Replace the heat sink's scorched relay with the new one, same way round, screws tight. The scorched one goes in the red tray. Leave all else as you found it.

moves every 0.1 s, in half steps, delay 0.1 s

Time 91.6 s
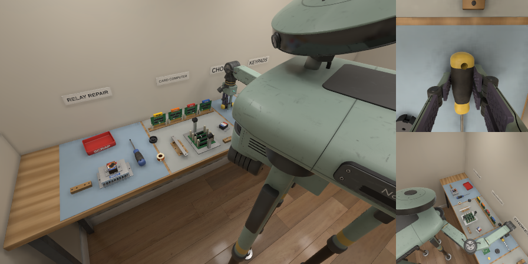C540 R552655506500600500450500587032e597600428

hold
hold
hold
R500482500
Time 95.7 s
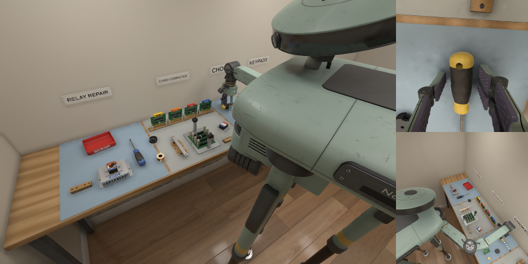C540 R552655505500600500445500584048e598599427

R500498500500500500460
hold
R500500500
hold
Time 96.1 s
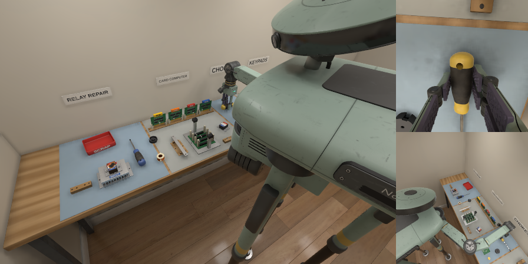C540 R552654505500600500445500584032e598599427

hold
hold
R500482500
R500460500
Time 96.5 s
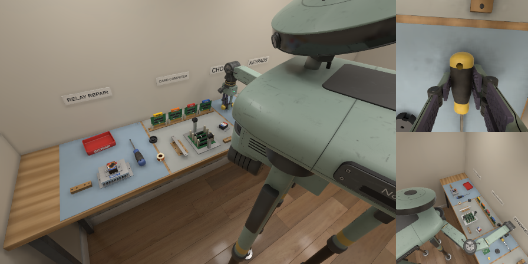C540 R552655505500600500445500584032e598599427

R500430500
R500406500
R500390500
R500384500
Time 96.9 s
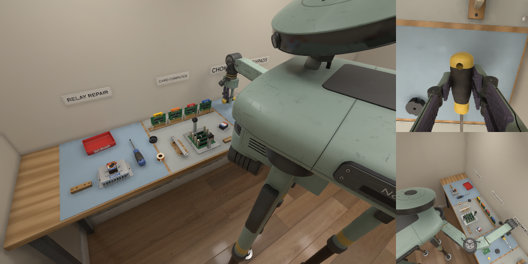C540 R552640505500600500445500584032e597592427

R500388500
R500398500
R500422500
R500452500
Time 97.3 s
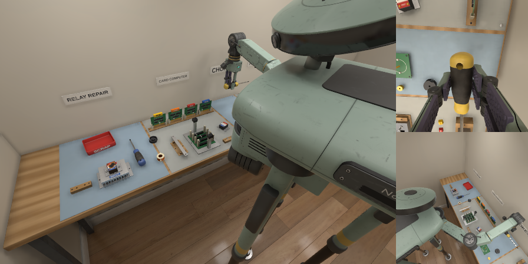C540 R553616505500600500445500584032e591580427

R500478500
hold
R500500500
hold
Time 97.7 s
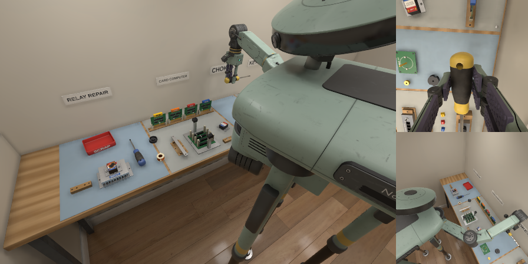C540 R552609505500600500445500584032e589577427

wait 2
R486498492501504501500
R469498478504508501500
R443494461506514503500
R423492447507520507500
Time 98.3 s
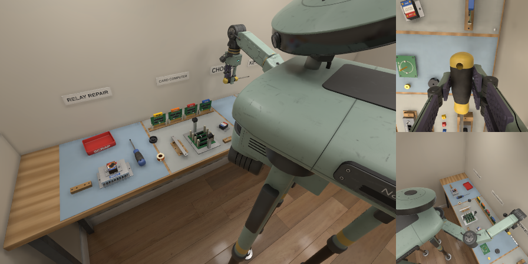C540 R549609503499600501448498585032e590576426

R412492439507522507500
R405492435509526508500
R403492433509526508500
R403492433507524510500
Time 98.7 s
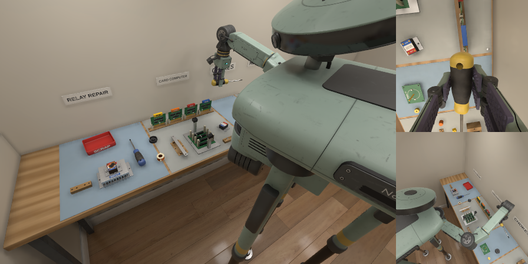C540 R530608490496600508463491593032e593574423

R405490435507524510500
R400490433507526510500
R400492433507524510500e470500519
R402492435506524511500e465508524
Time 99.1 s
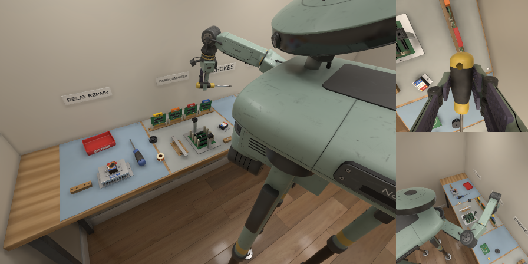C540 R509606475491598516483483597032e590570423

R403492433507524513500e456502524
R403490433507524513500e447504529
R406490436506524511500e442494525
R402492435504526513500e430500529
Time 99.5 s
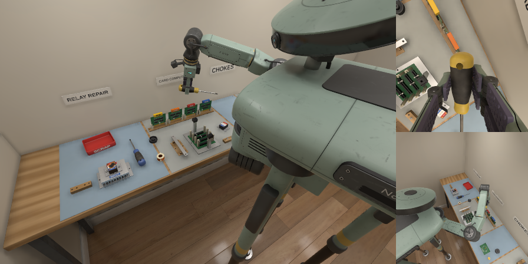C540 R488604460487596523502477597032e581571429

R403492433506524514500e424496523
R406492436506522514500e422486514
R405490435506524514500e410496518
R402490432506524514500e403492511
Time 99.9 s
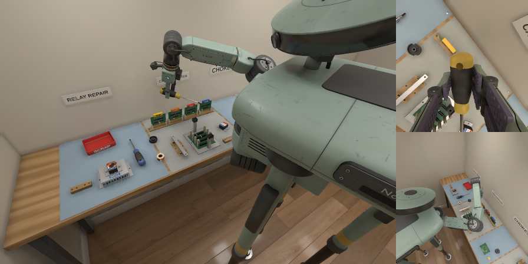C540 R467602446482594530522474594032e564569433

R403492433504524516500e402490502
R405490435504522516500e397498500
R405492435504522516500e397494491
R403492433506522517500e397488480
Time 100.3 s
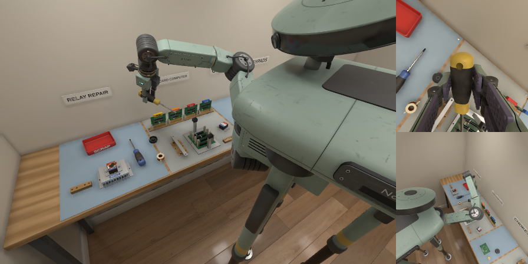C540 R445600431479590537541474587032e542567435

R405490435506522517500e392504478
R403490433503522517500e391506471
R405494435503520517500
R407492434504520518500
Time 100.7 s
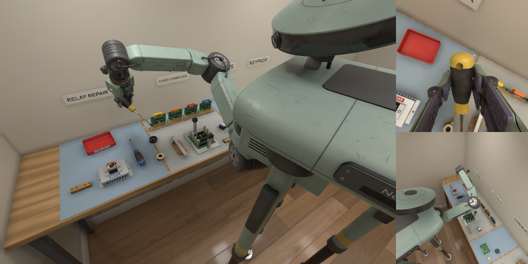C540 R424599416475587543559478578032e517567429

R406490433503520520500
R403490433503520520500
R402490435503520520500
R406490436503520520500
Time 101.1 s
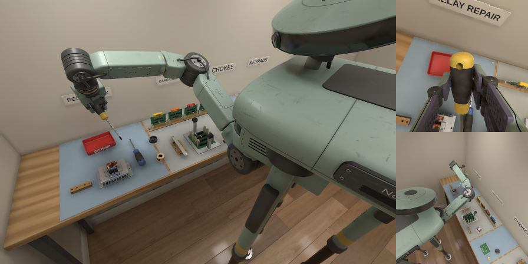C540 R402597401471582550573485566032e496564415

R405490435503518523500
R409496439503516520500
R427514451502514516500
R446538464502510513500
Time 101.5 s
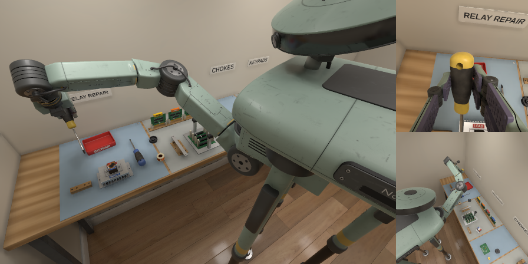C540 R382595387468577556584495555032e478566397

R470564482500504508500
R490584496
R500592503
R501586501500500500500
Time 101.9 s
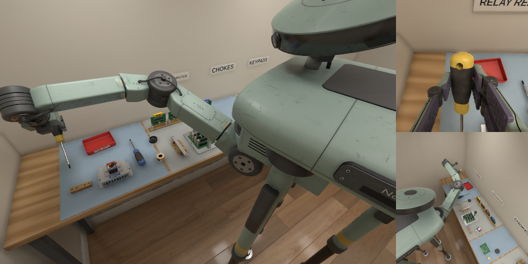C540 R374608381466574558586500551032e472573392

R501564499
R500538500
R501518501
hold
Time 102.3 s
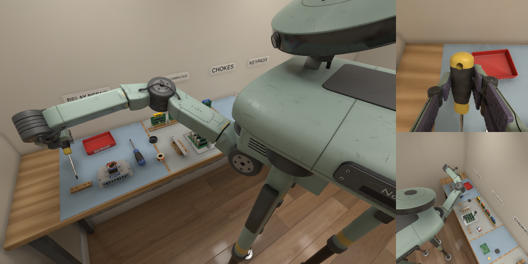C540 R374623381466574558586500551032e471579395

R500498500
hold
R500500500
R501504499
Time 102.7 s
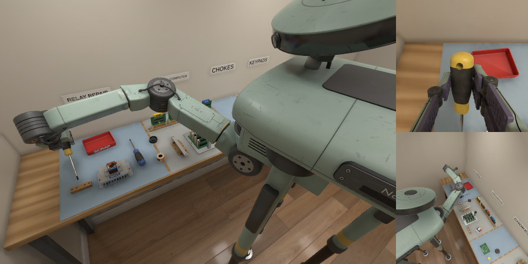C540 R374623381466574558586500551032e471579395

R503510497
R501518496
R503524494
R506520489499500499500
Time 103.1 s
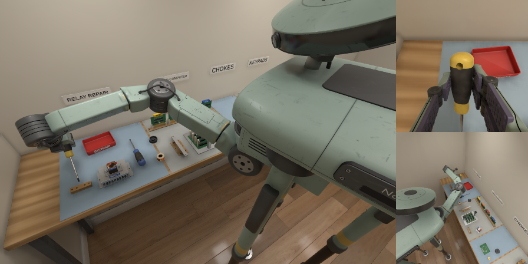C540 R375626380466574558586500550032e471580395

R508510486496500499500
R511494483489500494500
R514482477483500489500
R519472463472500483500
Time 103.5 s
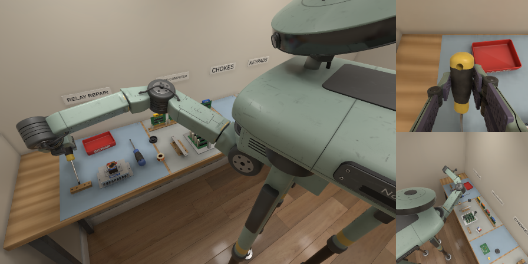C540 R377627378468577555586501550032e471581396

R526466450463500478500
R532466447457500475500
R535472442454500475500
R535476439454500472500
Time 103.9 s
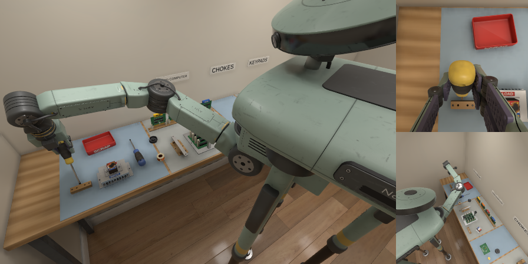C540 R383620367481593531586501550031e470579394

R532482442457500475500
R525488454467500482500
R518492470477500486500
R510494484486500492500
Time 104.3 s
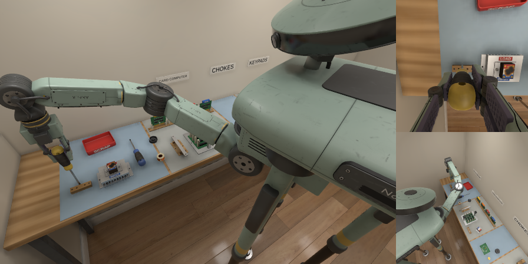C540 R389617356497600505586500550031e469581392

R504494493491500494500e503490497
R500484500
R499468501
R500454500
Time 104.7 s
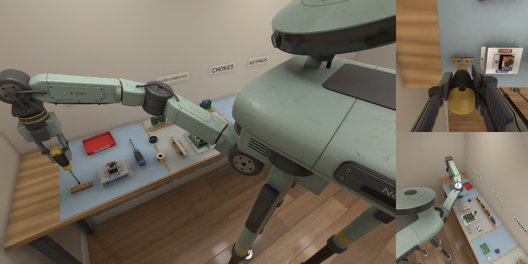C540 R390614355500600499586500550031e468580391

R501446499501500501500
R503454497
R503470497
R501486499
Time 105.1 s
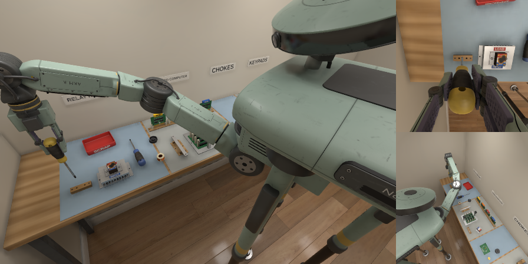C540 R390604354500600500586500550030e468575387

hold
hold
hold
R501496501500512500500
R507492504500528500500
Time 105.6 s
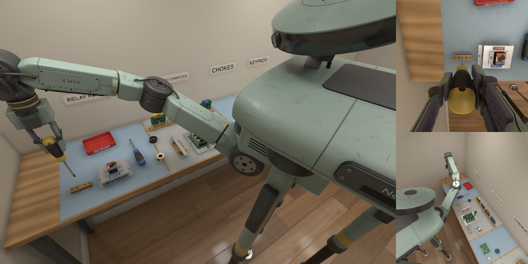C540 R390603354500600500586500550030e469574386

R526490514501544501500
R547492524501558501500
R570496535499560499500
R584502543499560499500
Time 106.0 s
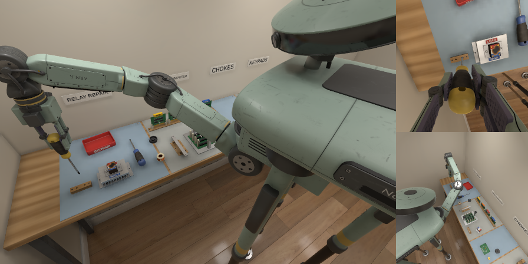C540 R396601357499600501598501521030e473572393

R577512539499562499500
R557520528499560499500
R534524517499550499500
R513520507499534499500
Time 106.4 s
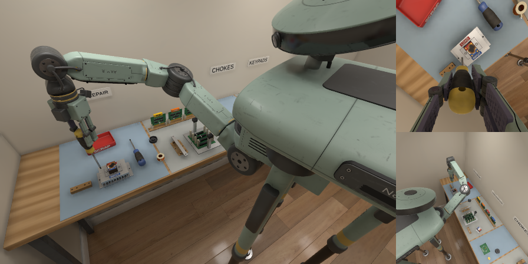C540 R411604365499600500597501474030e485571410

R503512503499518499500
R500504500
hold
hold
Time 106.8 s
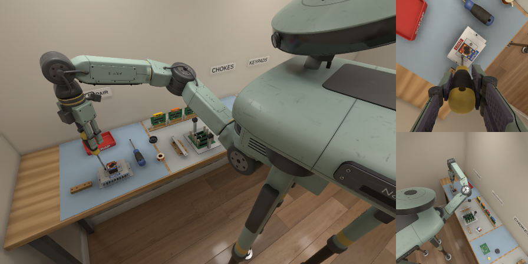C540 R413607366500600500591500459030e487571412

R499504501
R500510503e497510503
R500514503e499512504
R500512500500492500500e497510503
R500508500501454501500e494514503
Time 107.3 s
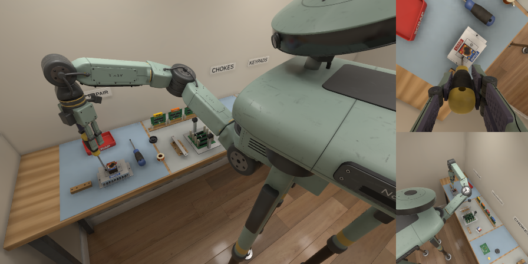C540 R413608366500600499591500459031e487573412

R500508500501410499500
R499508501501392499500
R500508500501388499500
R500508500500384500500e499502501
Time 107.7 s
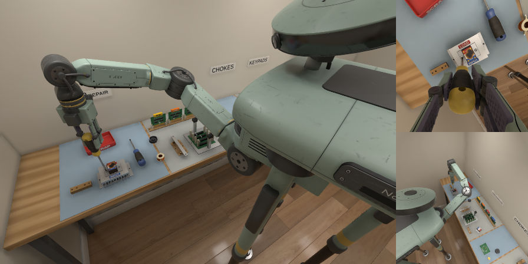C540 R413608366500600500599500513030e485576412

R499508501500386500500e503500503
R499506501500388500500e501500501
R499506501503384500500e503496500
R500506500503384500500
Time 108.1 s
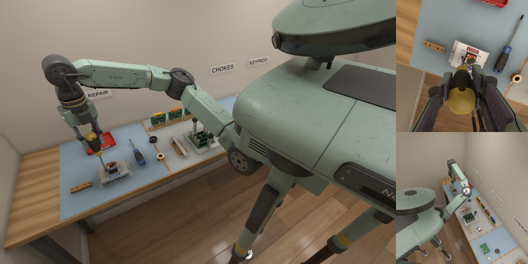C540 R413609366500600499555501584030e485576413

R499506501501388501500e499508504
R499506501500386500500e503498503
R499506501500388500500
R499506501501388501500e499506501
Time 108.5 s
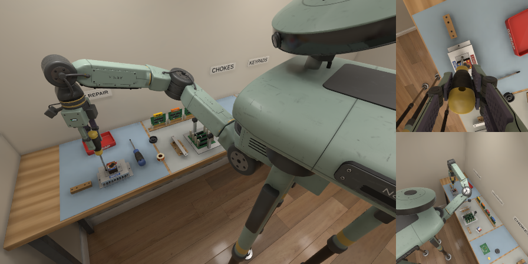C540 R413609366500600499472500596030e485576413

R499506501500386500500e504494501
R499506501500388500500
R499506501501386501500
R499506501501388501500e500498500
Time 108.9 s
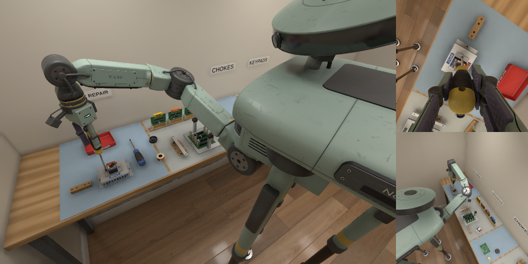C540 R413609366500600500409500541030e485576413

R499506501500386500500
R499506501500388500500e500504503
R497506500500386500500e503494500
R497506500500388500500
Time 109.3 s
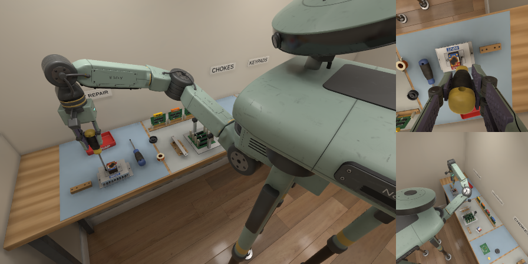C540 R413609366500600500409500458030e485577413

R500506500500394500500
R499506501500434500500
R499506501500476500500
hold
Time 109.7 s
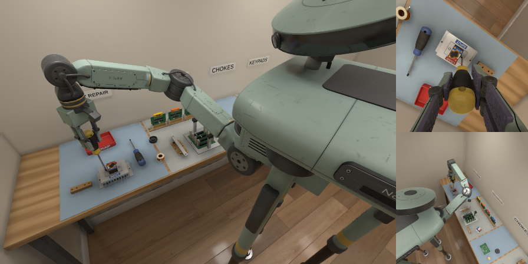C540 R413609366500600500457500410030e484578413

hold
R500498500
R500490500500508500500
R500488500500546500500
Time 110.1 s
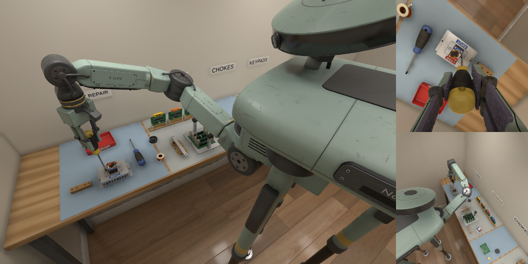C540 R413608366500600500458500409030e484578413

R500492500501588501500
R500496500501608501500
R500498500499612501500e514470497
R500500500499612501500
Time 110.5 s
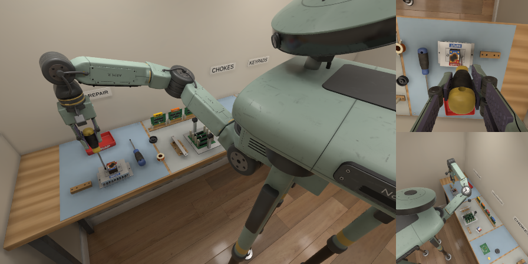C540 R413607366500600500411500454030e486574412

R500500500499610501500
R500500500499612501500
R500500500500612500500
R501500499500614500500e503488497
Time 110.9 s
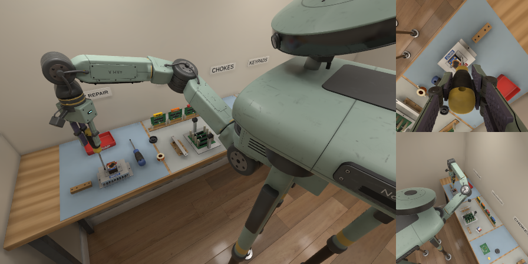C540 R413607366500600500407500537030e489568411

R500500500499612501500e501496501
R500500500499612501500e501498501
R500500500500614500500e499502499
R501500499500612500500
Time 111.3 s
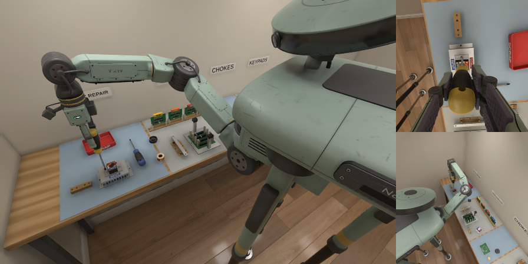C540 R413607366499600500467500594030e490566411

R500500500500612500500e499502499
R500498500500614500500
R500500500500612500500e496506501
R500498500501612501500
